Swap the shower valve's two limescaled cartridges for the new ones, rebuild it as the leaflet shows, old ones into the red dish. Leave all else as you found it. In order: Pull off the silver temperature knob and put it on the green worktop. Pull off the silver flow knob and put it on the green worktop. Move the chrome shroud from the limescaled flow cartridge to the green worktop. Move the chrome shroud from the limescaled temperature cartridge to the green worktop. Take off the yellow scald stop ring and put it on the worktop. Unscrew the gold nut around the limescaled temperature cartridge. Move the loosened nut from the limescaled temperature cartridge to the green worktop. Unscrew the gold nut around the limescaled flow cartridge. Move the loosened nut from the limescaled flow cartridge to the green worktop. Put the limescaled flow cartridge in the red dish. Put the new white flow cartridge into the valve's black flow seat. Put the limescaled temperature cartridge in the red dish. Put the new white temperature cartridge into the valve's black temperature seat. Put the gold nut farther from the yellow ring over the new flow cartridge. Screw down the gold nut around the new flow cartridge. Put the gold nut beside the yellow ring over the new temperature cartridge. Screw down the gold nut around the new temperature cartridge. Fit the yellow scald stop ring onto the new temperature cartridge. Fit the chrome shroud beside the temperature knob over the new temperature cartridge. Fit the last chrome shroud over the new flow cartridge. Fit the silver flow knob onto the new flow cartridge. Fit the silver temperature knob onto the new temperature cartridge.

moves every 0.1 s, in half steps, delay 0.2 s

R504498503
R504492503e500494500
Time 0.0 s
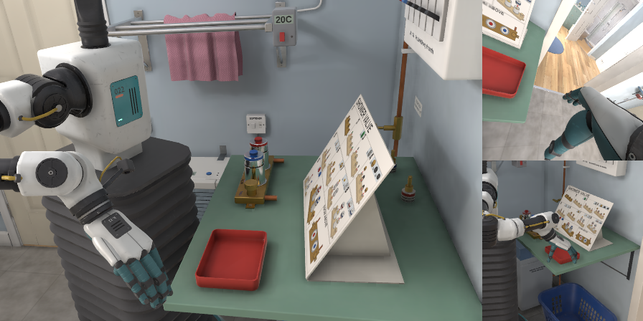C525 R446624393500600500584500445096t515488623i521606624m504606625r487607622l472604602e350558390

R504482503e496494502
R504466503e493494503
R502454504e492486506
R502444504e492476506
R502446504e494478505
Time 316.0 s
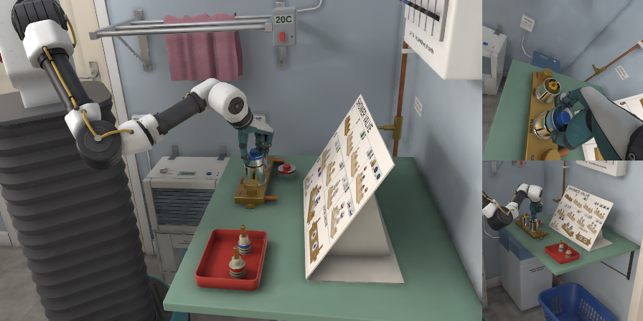C525 R500624515500600500564500577044t516516624i524575625m507577625r490542556l478542551e412588468

R498518501t503535490
R498522501
R498526501
hold
R498522501
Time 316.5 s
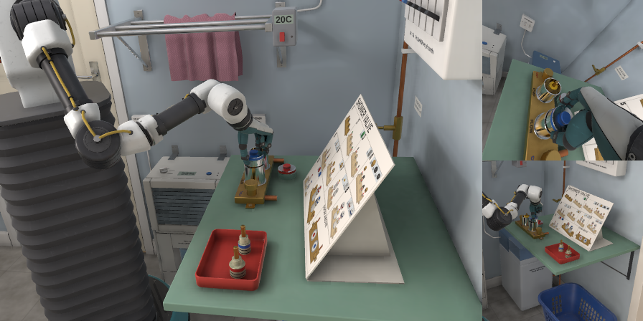C525 R500624515501600500564499577044t516516624i524574625m506575624r490543556l478542551e412588469

R498512501
R498502501
R498496501
R498490501
R498488501
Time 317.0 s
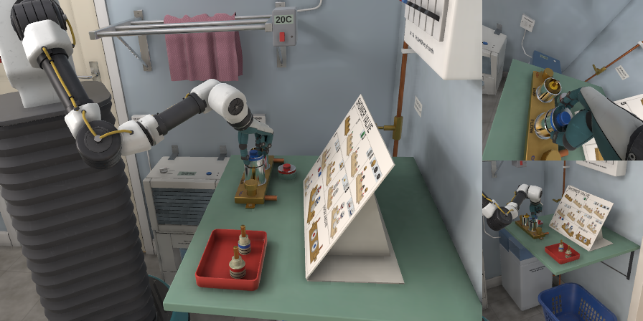C525 R500624515500600500564500577044t516516624i524574625m506575624r490543556l478542551e412588469

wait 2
Rt501518497i499491499m500491498
Rt500499500i500499500m500499500
Rt500498500i500502500m500502500
R498488501t500496500i500504500m500504500
R498468501t500491500i500510500m500510500r500499502l500499501
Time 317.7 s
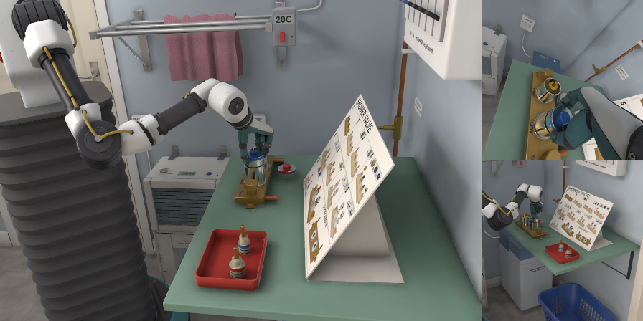C525 R500624515500600500564500577046t516515624i524575626m506577625r490543556l478542551e412588468

R496446502t499487499i499516499m500513500r500498504l501498505
R498428501t499491500i500511500m500509500r500499503l500499503
R503426505t499497500i500505500r500499506l501498505
R525446519t499501500l500500503
R549472536500502500500t500502500i500499500r500499505
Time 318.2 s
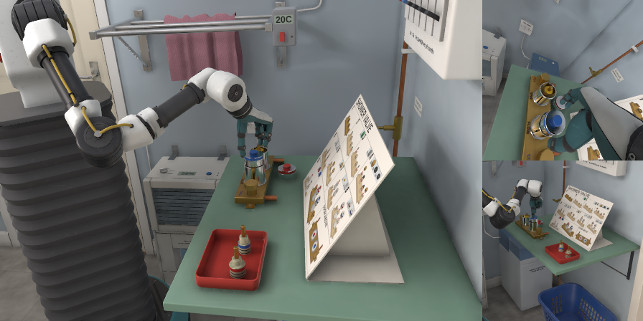C525 R500614515500600500564500577073t516502624i524591625m506590625r490541559l478541554e415584465

R570494553r500500502l500500502
R581506561r500500502
R577520558
R564532549
R543544534l501499501
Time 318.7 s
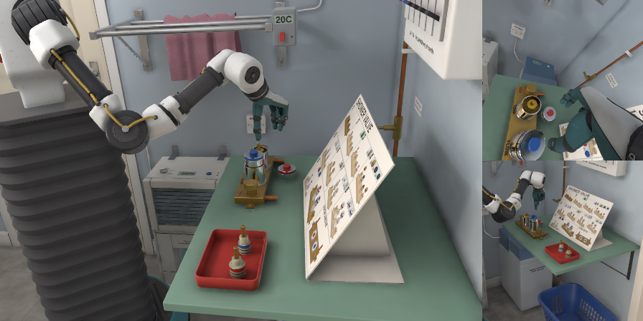C525 R513608524500600500565500576072t515503624i524590625m506590625r490540565l478540558e427586485

R525554519499500498500
R510572506
R501582502
R498578501
R496562502
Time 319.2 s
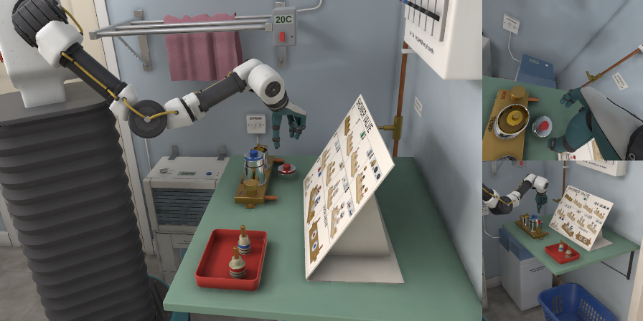C525 R524621532499600500564500576072t515503624i524590625m506590625r490540566l479539560e433585500

R498534501
hold
R498498501
hold
R496498500
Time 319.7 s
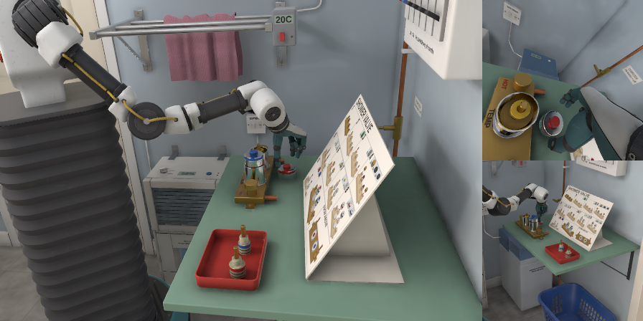C525 R524634532500600500565500576072t515503624i524590625m506590625r490540566l479539560e432587502

hold
hold
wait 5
R496508500t500506500i500495500m500495500
R496520500
R496534500t500505500i500495500m500495500
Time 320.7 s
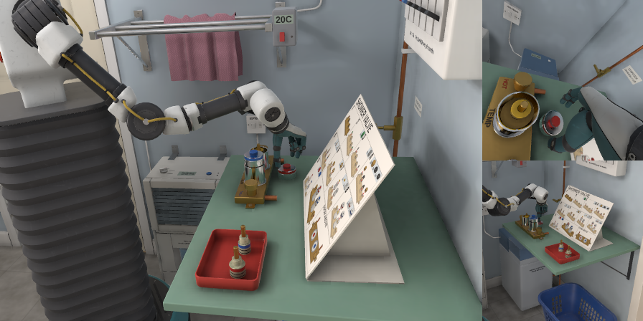C525 R524635532500600500565500576072t515503624i524590625m506590625r490540566l479539560e431587502

R497536499t500505500i500495500m500495500
R498532501t500505500i500495500m500495500
R496520502t500505500i500495500m500495500
R496508502t500504500i500495500m500495500
Rt500504500i500495500m500495500
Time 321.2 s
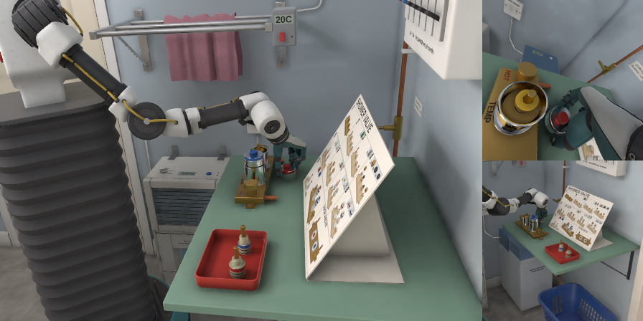C525 R524643532500600500565500576054t515512624i524581625m506581625r490540566l479539560e431587504

R498496501500498500500t500504500i500495500m500495500
Rt500499500i500495500m500501500
R497496499t500505500i500498500m500498500
R497494499t501514498i499495499m500494498r500500497l500501498
R497486499499502498500t501524496i499491498m500489497l500500497
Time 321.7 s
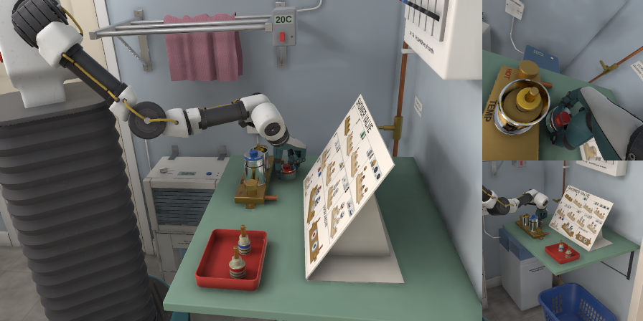C525 R524644532500600500564500577048t515513624i524575626m506578625r490540566l479539560e432587504

R498472501t501523495i499489498m500489497r500500497l501500497
R496444502t501524495i499488498m500488497r500500497l501500498
R496418502r500500497l501501498
R491408504t502523495i498487498r500500497l500500498
R485412505m500488497r500500497l500500498
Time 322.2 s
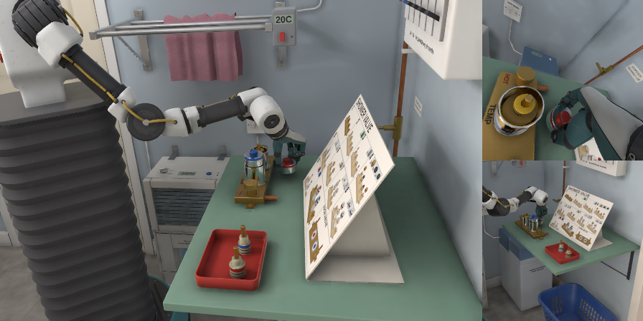C525 R524637532501600500565500576044t515517624i524575625m506576625r490540562l479539556e431588503

R471426510
R458436514r500501497l500501498
R437452522
R426468527
R426490527r499501499l500501499
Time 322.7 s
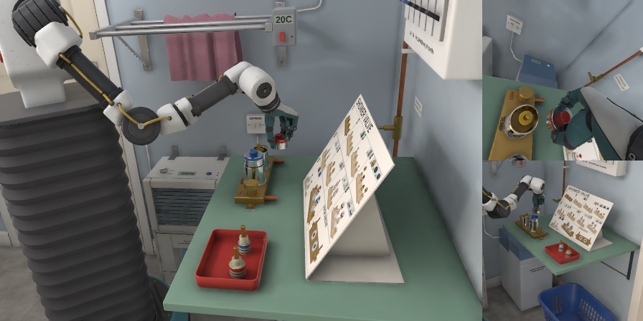C525 R518618534501600500565500576044t515517624i524575625m506576625r491541558l479540553e429589499

R440506523
R462510514
R483504506r500501499l500501499
R496498502
hold
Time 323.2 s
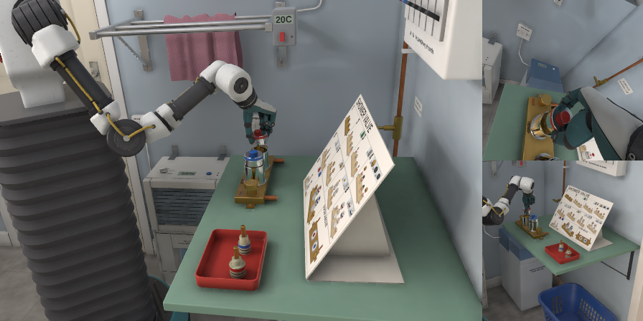C525 R504618539501600500565500576044t515517624i524575625m506576625r490542557l478541552e418596498

hold
hold
R496510502
R496524502
R498528501
R498518501
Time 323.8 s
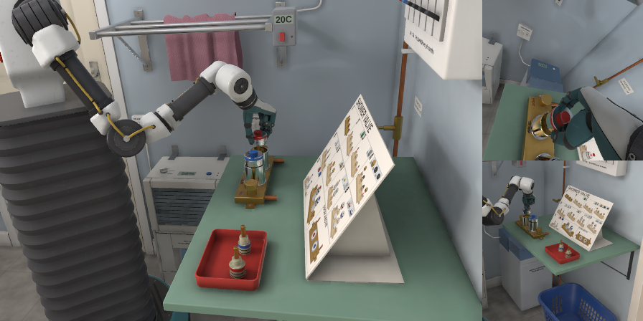C525 R504619539500600500564500576044t515517624i524575625m506576625r490542556l478542551e418596498

R499508503
hold
hold
hold
hold
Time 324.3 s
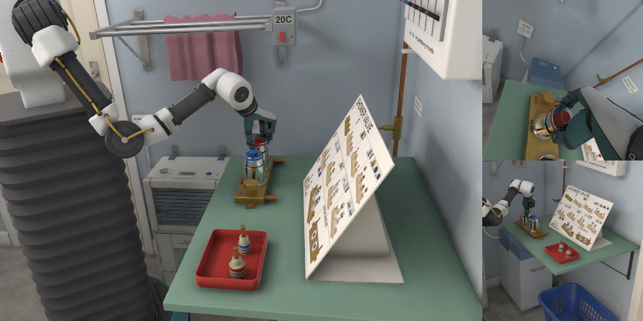C525 R504624539500600500564500576044t515516624i524575625m506576625r490542556l478542551e416597498

hold
R498498501
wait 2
R498502501t504532491i498483496m500484496r500501500
R498506501t504534490m500483495
R496512502i498482496
R496518502t504534490
R496524502
R498526501
R498526501t503534490i498483496
hold
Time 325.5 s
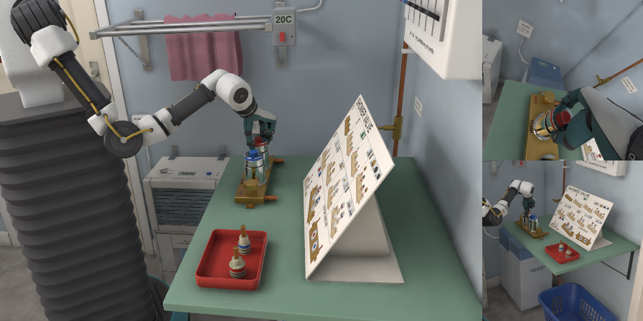C525 R504624539502600500564499576043t515517624i524575625m506575625r490543556l478542551e416597498

R496514502
R496504502
R496496502
R496490502
R496490502
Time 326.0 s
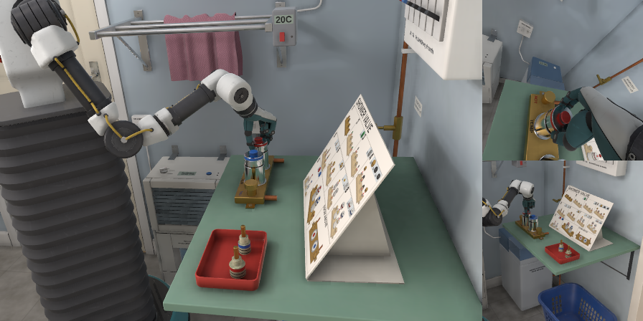C525 R504624539501600500565500576043t515516624i524574625m506575625r490543556l478542551e416597498

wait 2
Rt501518497i499491499m500491498
R497490504500498500500t500499500i500499500m500499500
Rt500498500i500502500m500502500
R498488501t500496500i500504500m500504500
R496470502t500491500i500510500m500510500r500499502l500499501
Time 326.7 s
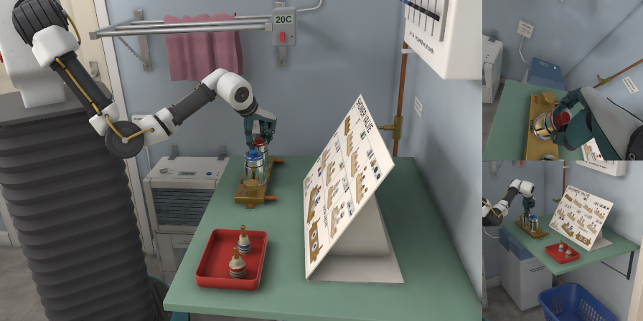C525 R504624539500600500564500577047t515514624i524575626m505576625r490543556l478542551e416597498

R496448502t500487500i499516500m501515500r500497503l501497503
R498424501t500491500i499511500m501510500r500499505l500498504
R497412499t500497500r500499503l500500505
R500418500t500501500i500499500r500500502l501499504
R498438501i500499500r500500502l501499504
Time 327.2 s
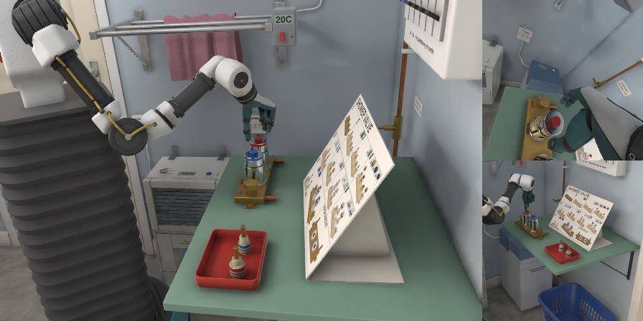C525 R504612539501600500564500577074t515502624i524591626m506591625r490541560l478540554e419595498

R496464502r500500502
Rr500500502
Rr500500502l500500501
Rr500500502
Rr500500502
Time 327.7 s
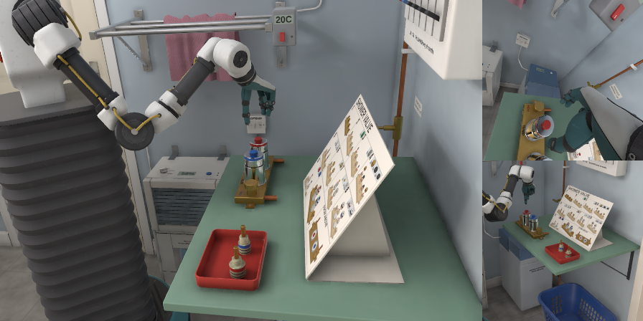C525 R504602539500600500564500577073t515503624i523590626m506591625r490541563l479539559e424592498

hold
hold
hold
hold
hold
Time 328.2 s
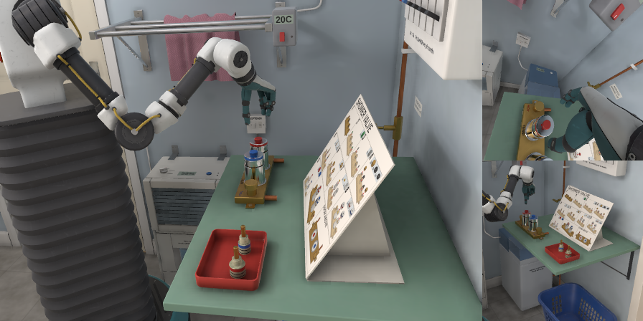C525 R504602539500600500564500577073t515503624i523590626m506591625r490541565l479539559e424592498

hold
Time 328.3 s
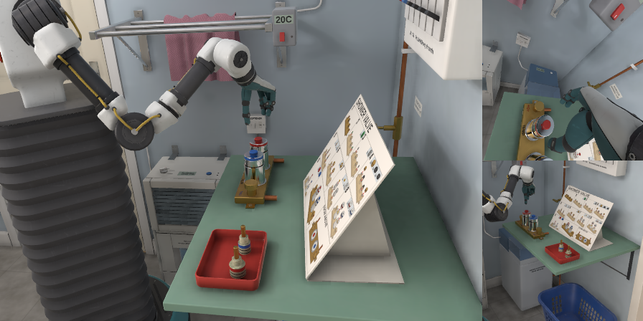C525 R504602539500600500564500577073t515503624i523590626m506591625r490541565l479539559e424592498

hold
hold
hold
hold
hold
hold
hold
hold
hold
hold
hold
hold
R498496501
done
